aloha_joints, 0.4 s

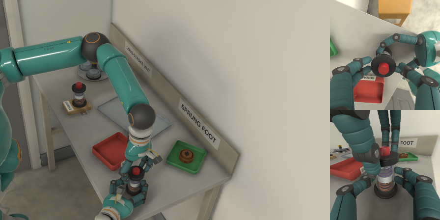R joints 61 62 -59 118 141 11 9, 517 -17 36, 54 83 -14, 84 -54 0, 39, tips 0 -28 145, 12 27 146, -12 28 146. L joints 130 37 -93 84 -72 79 -69, 517 -17 85, 0 0 -100, -78 -63 0, 60, tips 0 39 146, 12 -38 147, -12 -38 146. Torso joints 381. Base. Camera 380 -722 942, 21 74 -63, 98 -17 13
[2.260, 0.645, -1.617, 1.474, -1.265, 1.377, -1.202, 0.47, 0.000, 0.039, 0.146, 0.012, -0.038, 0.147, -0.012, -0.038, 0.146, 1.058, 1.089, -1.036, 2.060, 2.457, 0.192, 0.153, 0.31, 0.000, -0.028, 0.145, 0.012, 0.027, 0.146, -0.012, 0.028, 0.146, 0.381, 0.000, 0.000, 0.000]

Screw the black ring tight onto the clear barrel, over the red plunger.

[2.322, 0.641, -1.705, 1.475, -1.201, 1.320, -0.367, 0.48, 0.000, 0.039, 0.146, 0.012, -0.038, 0.147, -0.012, -0.038, 0.146, 1.060, 1.091, -1.037, 2.062, 2.458, 0.193, 0.153, 0.19, 0.000, -0.020, 0.143, 0.012, 0.020, 0.145, -0.012, 0.021, 0.145, 0.380, 0.000, 0.000, 0.000]
